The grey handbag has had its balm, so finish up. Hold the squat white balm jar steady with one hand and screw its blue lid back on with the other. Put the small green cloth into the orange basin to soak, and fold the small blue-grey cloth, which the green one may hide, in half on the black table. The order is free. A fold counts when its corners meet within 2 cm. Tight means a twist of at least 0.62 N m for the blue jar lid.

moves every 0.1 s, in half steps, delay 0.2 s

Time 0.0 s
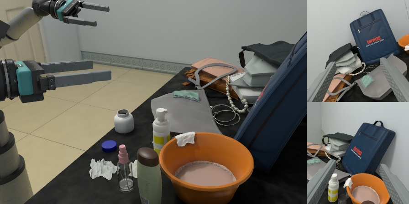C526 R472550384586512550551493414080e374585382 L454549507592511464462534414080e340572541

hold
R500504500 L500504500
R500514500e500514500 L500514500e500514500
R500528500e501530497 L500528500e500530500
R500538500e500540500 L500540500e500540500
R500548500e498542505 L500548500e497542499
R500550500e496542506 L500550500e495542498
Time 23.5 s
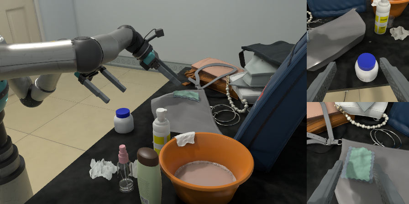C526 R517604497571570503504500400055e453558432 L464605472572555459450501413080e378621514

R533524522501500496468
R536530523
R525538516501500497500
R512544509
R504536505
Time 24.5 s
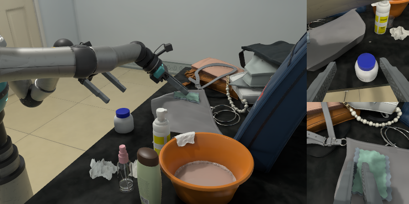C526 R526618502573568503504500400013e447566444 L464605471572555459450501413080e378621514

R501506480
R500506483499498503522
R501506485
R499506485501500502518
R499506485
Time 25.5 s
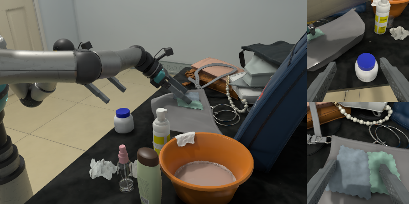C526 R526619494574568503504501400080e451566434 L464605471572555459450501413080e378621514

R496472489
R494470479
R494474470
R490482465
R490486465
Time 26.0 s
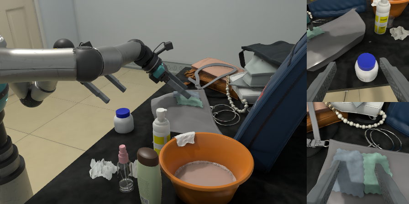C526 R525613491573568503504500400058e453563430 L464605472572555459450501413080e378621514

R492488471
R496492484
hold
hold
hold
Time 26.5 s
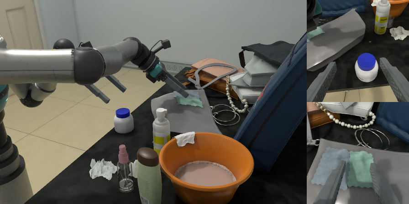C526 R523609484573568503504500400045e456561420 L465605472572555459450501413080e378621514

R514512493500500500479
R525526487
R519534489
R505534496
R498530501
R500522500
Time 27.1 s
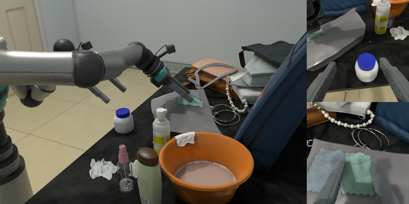C526 R527614482573569503504500400045e455563420 L465605472572555459450501413080e378621514

R500514500
hold
hold
R501500497498498501490
R501500497498498501490
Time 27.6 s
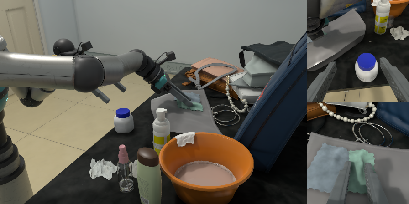C526 R527619482573568503504500400024e455566421 L465605472572555459450501413080e378621514

R500500500500500500490
R500500500500502500493
R500502500500500500495
hold
hold
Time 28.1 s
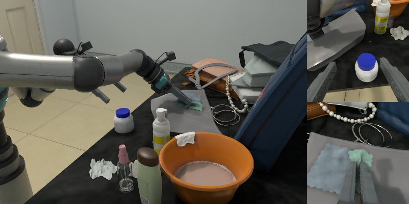C526 R527619482573568503505500400006e455566421 L465605472572555459450501413080e378621514

R500500500
hold
hold
hold
hold
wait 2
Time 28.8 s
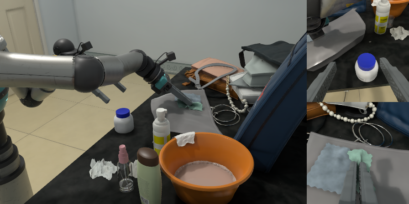C526 R527619482573568503505500400004e455566420 L465605472572555459450501413080e378621514

hold
hold
hold
hold
hold
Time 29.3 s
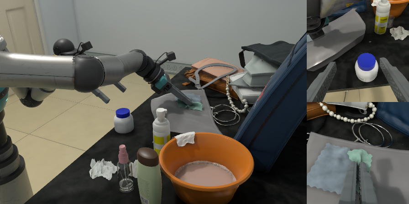C526 R527619482573568503505500400004e455566420 L465605472572555459450501413080e378621514

hold
hold
hold
hold
hold
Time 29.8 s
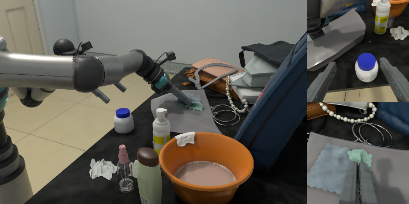C526 R527619482573568503505500400004e455566420 L465605472572555459450501413080e378621514

hold
hold
hold
hold
hold
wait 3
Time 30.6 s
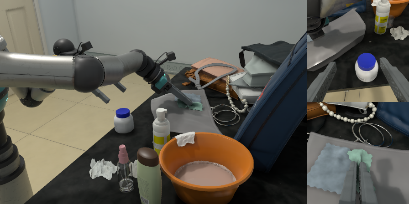C526 R527619482573568503505500400004e455566420 L465605472572555459450501413080e378621514

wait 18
R500498500
R500486500e503486503
R500470500
R500456500
R500448500
R500452500
R500462500
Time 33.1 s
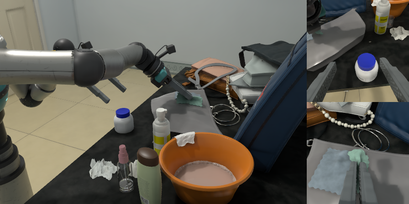C526 R527612482573568504505500400004e455562420 L465605472572555459450501413080e378620514

R502480499
hold
R500500500
hold
hold
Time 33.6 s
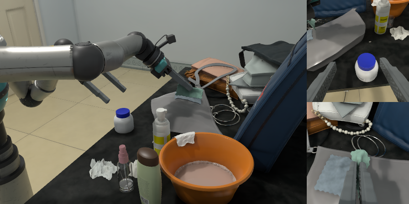C526 R527605482573568504505500400004e456558419 L465605472572555459450501413080e378620514

hold
R500488489
R501470472499500503500 L503500501501500502496
R501448451498498507500 L517500507501496502500
R500430436499496509500 L540500515499492504500
R499418426499496509500 L567498527501484508500
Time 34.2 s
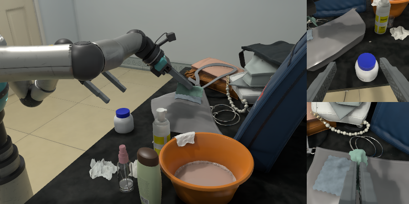C526 R527602479572569503505500400004e456556416 L465605472572556459450500413076e378620514

R499416422497496510500 L591498539503478509500e572474487
R498424413497496510500 L604500545503474509500
R498436407498496511500 L606498547502474510500e579448512
R499462396498494513500 L609496548503472509500e576428540
R498486388497494514500 L610498552503470509500e575416547
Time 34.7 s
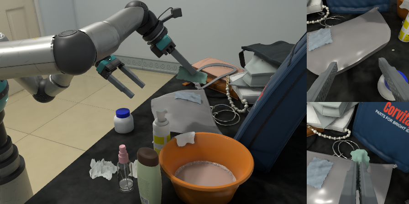C526 R526581459566575505509499400004e455546397 L485605480573562471464499407076e394614512

R498496382498494513500 L607498548503472508500e570412534
R498500384498494513500 L597496546502474506500e561414516
R498502384498494513500 L574496535503480503500e546430504
R498506384498494513500 L549498523503486501500e530450502
R496524389498494513500 L524500513
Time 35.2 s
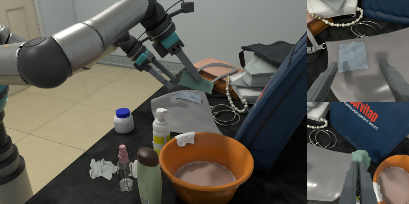C526 R525576428556582507515499401004e448544376 L514605492572569491489499401076e413592520

R497544397498494513500 L506498506500498500500
R497574416498496511500
R498592437498496507500
R498594458499498504500 L500502500
R497584474e491520486
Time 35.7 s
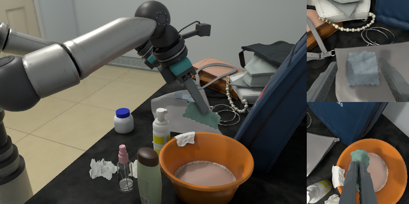C526 R524586399545589509520500402004e440549363 L520604496572569497495500400076e418585520

R499576485499500503500e493514492
R499566492
R499556496
R499544498
R499526498
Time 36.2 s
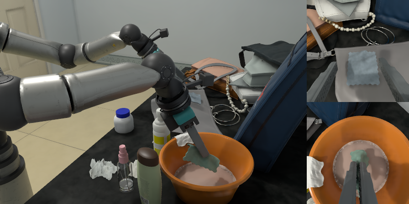C526 R523609392542590509522500402004e437555359 L520605496572569497495500400076e418585520

hold
hold
hold
R500500500502498499508 L509512495500502500460
R501500502502498499526 L520522491500506500460
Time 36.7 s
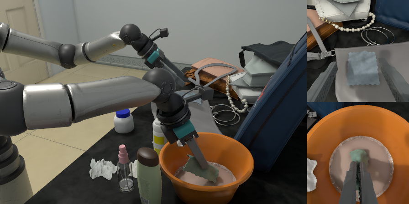C526 R523615392542590509522499402004e437557359 L520605496572569497495500400076e418585520

R500498500500500500500 L523528487500508500461
R501494502 L521532488498506501500
R500478500 L514538493
R500462500 L507540495500502500500
R493442498 L502534499
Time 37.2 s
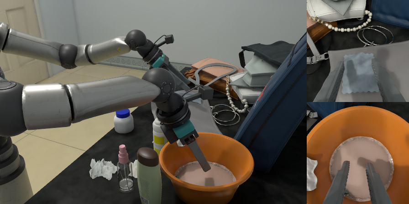C526 R523614392543590510522500402030e437556359 L525611493571570493491500400045e419585517

R490426497500500500530 L500524500
R484420497 L500520500
R479420495 L500518500500500500490
R474424492 L500512500500500500490
R470428494 L500504500500500500490
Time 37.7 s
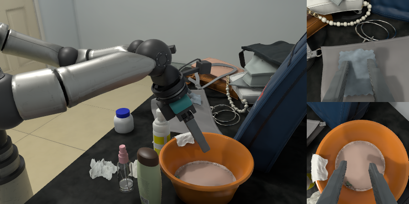C526 R521597392543590510522500402044e435552358 L526619493571570492490500401033e419587515

R473442495 L498488501500500500490
R482458496 L498474501500500500491
R490480497 L501458502500500500493
L500448500
L500454500
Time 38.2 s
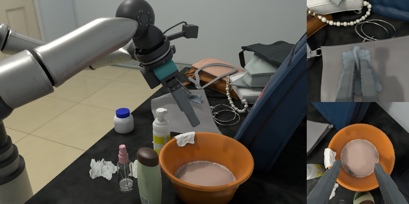C526 R514580390543590510522500402060e432548355 L526617493572569492490500401006e419587515

R500500500 L502466499
L502482499
hold
hold
L500500500
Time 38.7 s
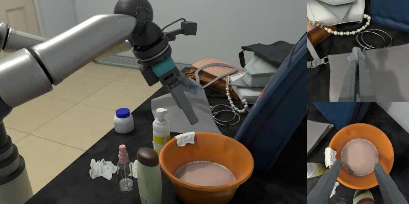C526 R514579390543590510522500402060e432548355 L526607493571570492490500401004e420582516

hold
hold
hold
hold
hold
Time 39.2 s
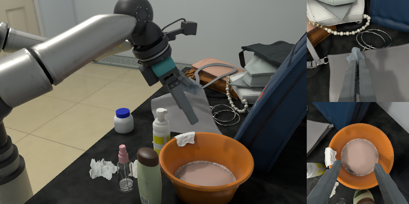C526 R514579390543590510522500402060e432547355 L526607493571570492490500401004e420582516

L496496523509504497500
L492492550523508494500
L486490586539514490500
L483490612551520488500
L481498628558522490500
L482510626560520491500
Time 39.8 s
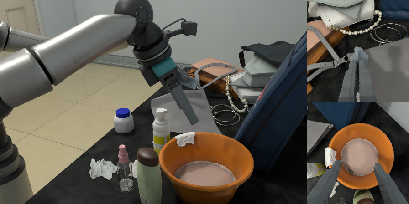C526 R514580390543590510522500402060e432548355 L524606507575566502482522404004e417583524

L483540612555516493500
L485568595545512496500
L486570562533510499500
L486556533521506499500
L488542502510502498500
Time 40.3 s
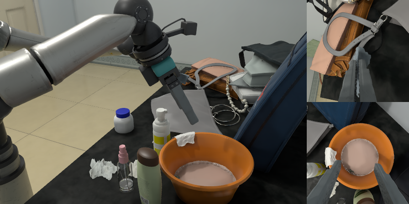C526 R514579390543590510522500402060e432548355 L519616537581556519471566430004e406585539

L489532483
L490522472e498502501
L488514472e504476516
L489508476e508458523
L490508474e513450519
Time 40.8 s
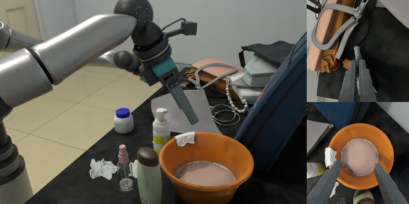C526 R514579390543590510522500402060e432547355 L516625534582554521470571436004e402589540

L490506474e517448513
L491504480e516454509
L492504490e510474505
Le503490503
hold
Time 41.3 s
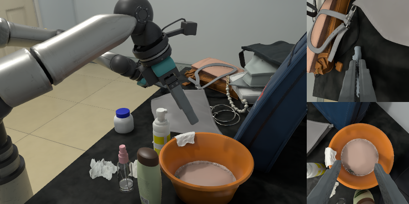C526 R514580390543590510522500402060e432547355 L513627528582554521470571436004e405577544

hold
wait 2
L500500500500500500512
hold
L500500500
hold
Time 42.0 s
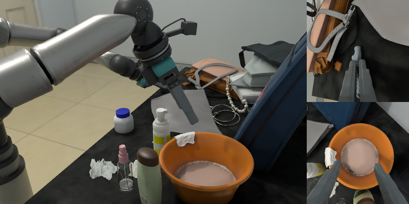C526 R514579390543590510522500402060e432548355 L512627528581554521470570435005e406576545

L495496498
L483486495
L475478494
L468476493
L473476495492500503540
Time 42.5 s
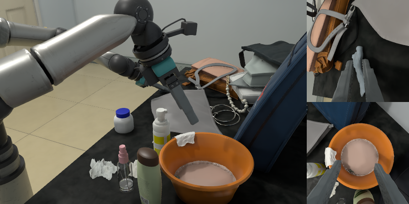C526 R514579390543590510522500402060e432548355 L511626528581554521470570435016e405575546

L484474502482500509540e490470519
L496472506469500515540e495458517
L503470509456500520540
L507468512451500524540
L508464510451500524500
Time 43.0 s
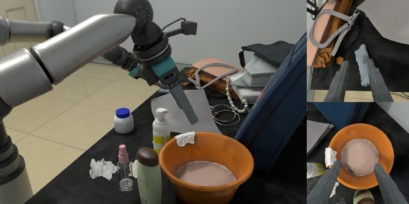C526 R514579390543590510522500402060e432547355 L505619527578561514466559427035e401569551

L508468505456500520500
L505478502467502514500
L503488501481502507500
L500496500492500503500
hold
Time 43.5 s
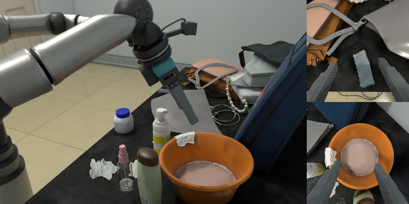C526 R514579390543590510522500402060e432547355 L507611530564575486459519411075e402562551

hold
hold
hold
hold
hold
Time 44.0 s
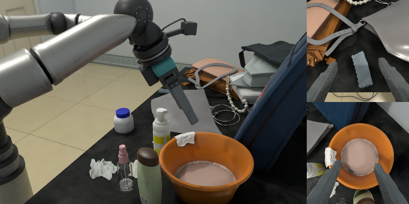C526 R514579390543590510522500402060e432547355 L507610530563576484459515410075e403562551

hold
hold
hold
hold
hold
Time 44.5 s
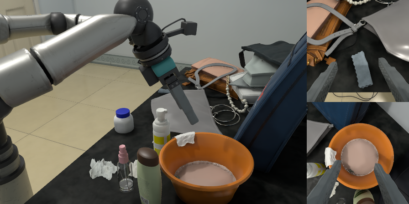C526 R514579390543590510522500402060e432547355 L507610530563576484459515410075e403562551

done
